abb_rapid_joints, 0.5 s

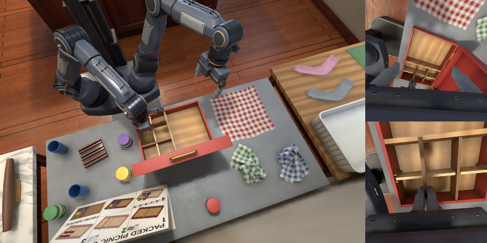R joints -74 54 -44 83 20 68 120, 390 119 898, 0 0 -100, 100 0 0, 5. L joints -1 5 -22 68 -5 102 -98, 380 406 1112, 6 -20 -98, 96 26 0, 110. Torso joints 409. Base. Camera 745 204 1730, -37 10 -93, 30 95 -2
T_ROB_R: MoveAbsJ [-73.8,53.6,-44.2,83.5,20.3,68.0,119.6], vmax, fine, tool0;
T_ROB_R: g_MoveTo 4.8;
T_ROB_L: MoveAbsJ [-0.6,4.7,-22.0,67.6,-5.0,101.7,-98.0], vmax, fine, tool0;
T_ROB_L: g_MoveTo 110.0;
Set_torso [408.8];
Set_base [0.0,0.0,0.0];

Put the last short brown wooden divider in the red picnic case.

T_ROB_R: MoveAbsJ [-73.3,54.4,-43.6,84.5,20.8,66.1,119.2], vmax, fine, tool0;
T_ROB_R: g_MoveTo 0.0;
Set_base [0.1,-0.1,0.0];
